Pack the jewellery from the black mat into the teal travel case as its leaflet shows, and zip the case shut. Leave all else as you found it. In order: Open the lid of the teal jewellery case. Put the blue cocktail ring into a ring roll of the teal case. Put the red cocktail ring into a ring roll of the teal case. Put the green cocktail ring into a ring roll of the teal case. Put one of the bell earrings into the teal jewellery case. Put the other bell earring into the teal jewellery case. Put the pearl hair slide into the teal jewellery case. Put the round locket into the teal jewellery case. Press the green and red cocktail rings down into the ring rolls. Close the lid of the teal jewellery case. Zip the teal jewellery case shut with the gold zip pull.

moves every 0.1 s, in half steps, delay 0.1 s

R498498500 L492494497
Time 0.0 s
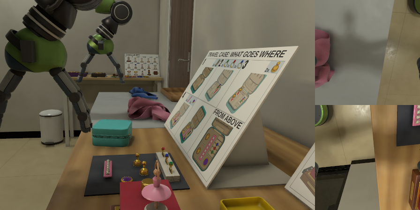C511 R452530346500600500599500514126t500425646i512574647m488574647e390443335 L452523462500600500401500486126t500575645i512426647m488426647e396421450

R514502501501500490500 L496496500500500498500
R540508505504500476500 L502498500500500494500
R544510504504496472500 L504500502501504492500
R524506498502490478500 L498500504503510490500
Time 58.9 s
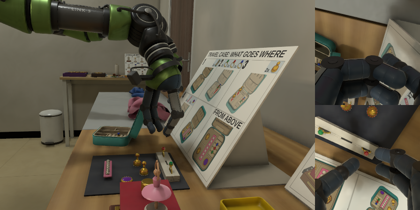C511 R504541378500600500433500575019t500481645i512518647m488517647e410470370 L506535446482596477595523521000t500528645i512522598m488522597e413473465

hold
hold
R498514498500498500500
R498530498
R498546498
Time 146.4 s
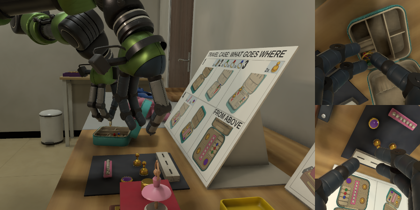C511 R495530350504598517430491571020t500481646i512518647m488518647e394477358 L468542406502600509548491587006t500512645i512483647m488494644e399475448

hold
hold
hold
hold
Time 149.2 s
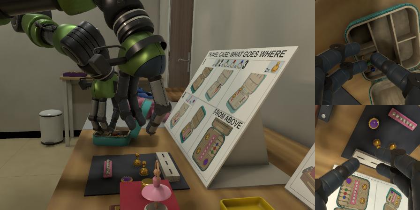C511 R495530350504598517430491571020t500481646i512518647m488518647e394477358 L469550406502600509547491588006t500512645i512483647m488494644e401474446

hold
Lt500500501m500503499
Lt500500501m500501500
Lt500501500i500499500m500499500
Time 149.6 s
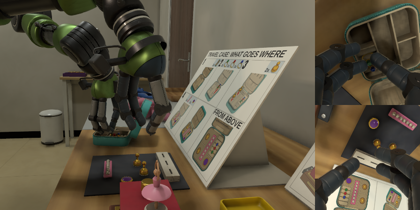C511 R495530350504598517430491571020t500481646i512518647m488518647e394477358 L469550406502600509547491588007t500513646i512483647m488494644e401474446

L498498502i500501500
L501496504i500502500
L501492504i500503500
L498486502
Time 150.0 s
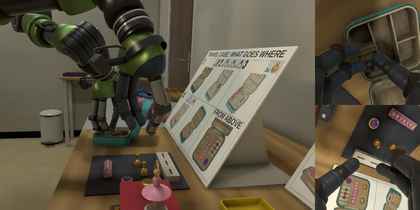C511 R495530350504598517430491571020t500481646i512518647m488518647e394477358 L469550406502600509547491588009t500514645i512483647m488492644e401474446

L498480502500504500500
L496476501498508500500
L495480495494520503500t500499499
L492486489490530503500
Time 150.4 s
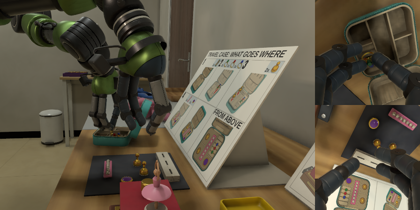C511 R495530350504598517430491571020t500481646i512518647m488518647e394477358 L469547406502600509549491587008t500514645i512485647m488492644e400474447

L492492487489538506500
L492498489489540506500
L497498492492530503500
hold
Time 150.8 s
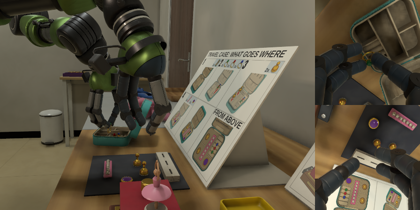C511 R495530350504598517430491571020t500481646i512518647m488518647e394477358 L468546404500600502567499574007t500513645i512485647m488492644e396476451

hold
Lm500501499
hold
hold
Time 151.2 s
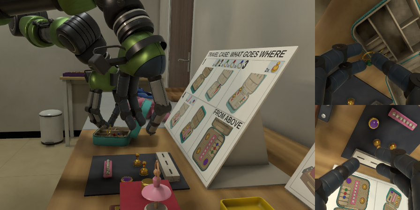C511 R495530350504598517430491571020t500481646i512518647m488518647e394477358 L468546403500600501571499571007t500513645i512485647m488492644e396476451

hold
hold
hold
Lt500500501
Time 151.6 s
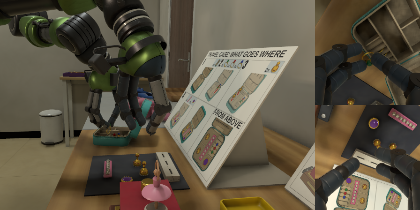C511 R495530350504598517430491571020t500481646i512518647m488518647e394477358 L468546403500600501570499571007t500513645i512485647m488492644e396476451

Lm500501500
hold
hold
hold
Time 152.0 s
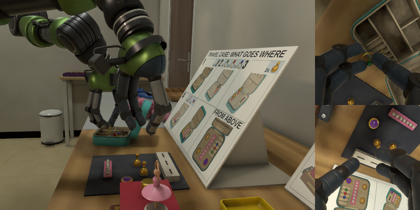C511 R495530350504598517430491571020t500481646i512518647m488518647e394477358 L468546403500600501570499571008t500514646i512485647m488492644e396476451

Lt500499499
hold
Lm500501500
hold
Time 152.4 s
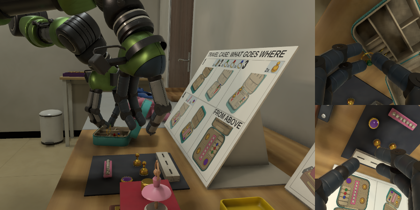C511 R495530350504598517430491571020t500481646i512518647m488518647e394477358 L468546403500600501570499571007t500513645i512485647m488493644e396476451

hold
hold
hold
hold
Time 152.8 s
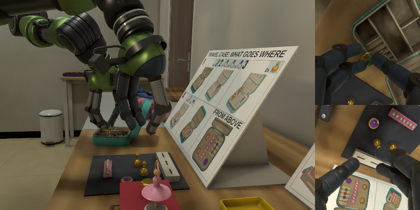C511 R495530350504598517430491571020t500481646i512518647m488518647e394477358 L468546403500600501570499571007t500513645i512485647m488492644e396476451

hold
hold
hold
hold
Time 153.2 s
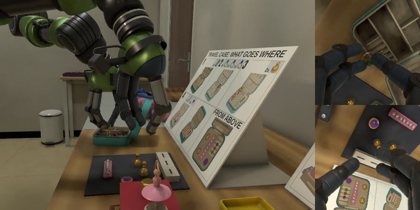C511 R495530350504598517430491571020t500481646i512518647m488518647e394477358 L468546403500600501570499571007t500513645i512485647m488492644e396476451

hold
hold
Lm500502499
hold
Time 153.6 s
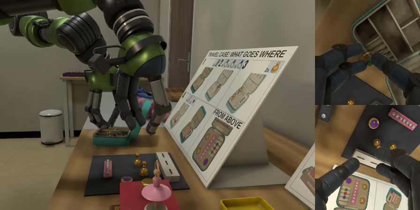C511 R495530350504598517430491571020t500481646i512518647m488518647e394477358 L468546403500600501570499571007t500513645i512485647m488492644e396476451

hold
hold
Lm500501499
hold
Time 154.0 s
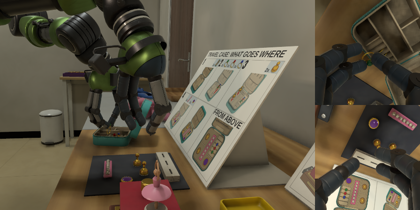C511 R495530350504598517430491571020t500481646i512518647m488518647e394477358 L468546403500600501570499571007t500513645i512485647m488493644e396476451

hold
hold
Lm500501500
hold
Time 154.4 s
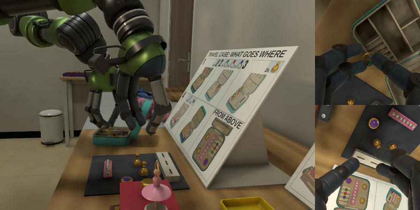C511 R495530350504598517430491571020t500481646i512518647m488518647e394477358 L468546403500600501570499571007t500513645i512485647m488493644e396476451

hold
hold
hold
Lt500499501i500497500m500504499
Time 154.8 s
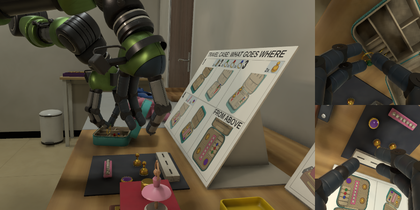C511 R495530350504598517430491571020t500481646i512518647m488518647e394477358 L468546403500600501570499571007t500513645i512485647m488493644e396476451

Lt500498501
Lt500497501
Lt500496500m500504499
Lt500496499
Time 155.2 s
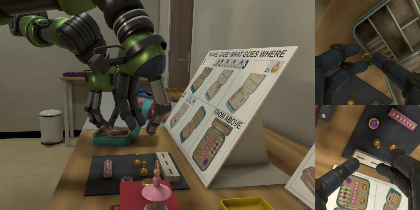C511 R495530350504598517430491571020t500481646i512518647m488518647e394477358 L468546403500600501570499571007t500513647i512483647m488494644e396476451

Lt500496498
Lt500498498m500505498
hold
Lt500502500m500501499
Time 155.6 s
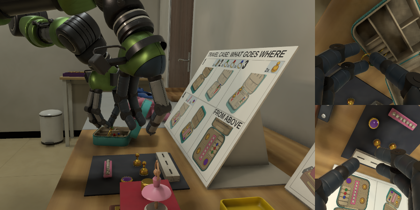C511 R495530350504598517430491571020t500481646i512518647m488518647e394477358 L468546403500600501570499571003t500510645i512482647m488497643e396476451

hold
hold
hold
hold
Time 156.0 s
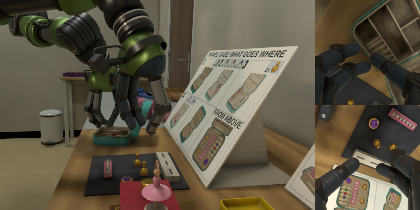C511 R495530350504598517430491571020t500481646i512518647m488518647e394477358 L468546403500600501570499571004t500512645i512482647m488498643e396476451

hold
hold
hold
hold
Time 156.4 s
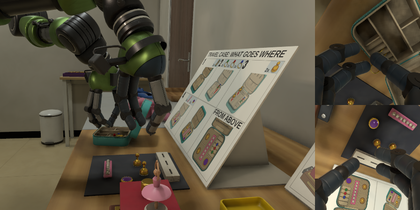C511 R495530350504598517430491571020t500481646i512518647m488518647e394477358 L468546403500600501570499571005t500512645i512482647m488498643e396476451

hold
hold
hold
hold
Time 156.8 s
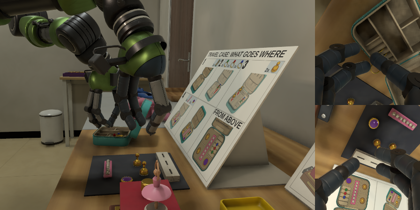C511 R495530350504598517430491571020t500481646i512518647m488518647e394477358 L468546403500600501570499571005t500512645i512482647m488498643e396476451

hold
hold
hold
hold
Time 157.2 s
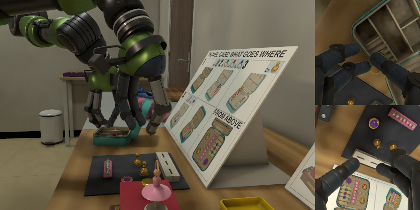C511 R495530350504598517430491571020t500481646i512518647m488518647e394477358 L468546403500600501570499571005t500512645i512482647m488498643e396476451

hold
hold
hold
hold
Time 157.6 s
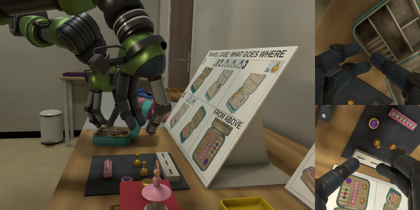C511 R495530350504598517430491571020t500481646i512518647m488518647e394477358 L468546403500600501570499571005t500512645i512482647m488498643e396476451

hold
hold
hold
hold
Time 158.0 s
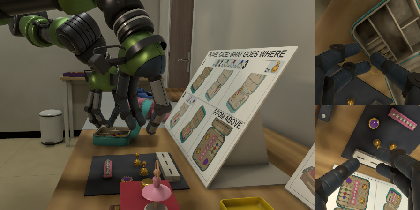C511 R495530350504598517430491571020t500481646i512518647m488518647e394477358 L468546403500600501570499571005t500512645i512482647m488498643e396476451

hold
hold
hold
hold
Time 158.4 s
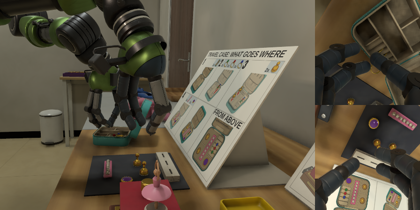C511 R495530350504598517430491571020t500481646i512518647m488518647e394477358 L468546403500600501570499571005t500512645i512482647m488498643e396476451

hold
hold
hold
Rt500495500i500497501m500497501
Ri500493498m500493498
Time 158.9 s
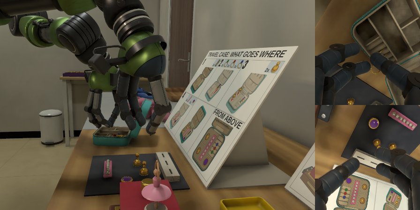C511 R495530350504598517430491571020t500481646i512518647m488518647e394477358 L468546403500600501570499571005t500512645i512482647m488498643e396476451

Rt500495500
Rt500497500i500493498m500493498
Rt500498500i500494498m500494498
Ri500494497m500494497
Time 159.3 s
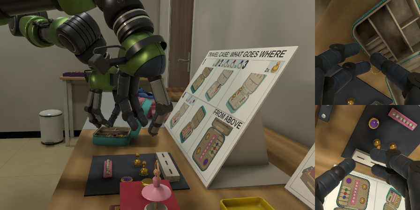C511 R495530350504598517430491571018t500475646i512511645m488511645e394477358 L468546403500600501570499571005t500512645i512482647m488498643e396476451

Ri500494497m500494497
Ri500494497m500494497
Ri500494497m500494497
Ri500494497m500494497
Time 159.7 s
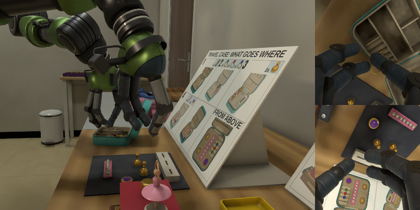C511 R495530350504598517430491571012t500475646i512504642m488504642e394477358 L468546403500600501570499571005t500512645i512482647m488498643e396476451

Ri500494497m500494497
Ri500494497m500494497
Ri500494497m500494497
Ri500494497m500494497
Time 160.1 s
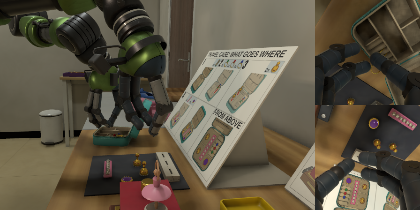C511 R495530350504598517430491571005t500475646i512497638m488497638e394477358 L468546403500600501570499571005t500512645i512482647m488498643e396476451

Ri500494496m500494496 L497494504
Ri500494496m500494496 L495482509
Ri500495496m500495496 L493468521498502500500
Ri500495496m500495496 L493456539496504501500
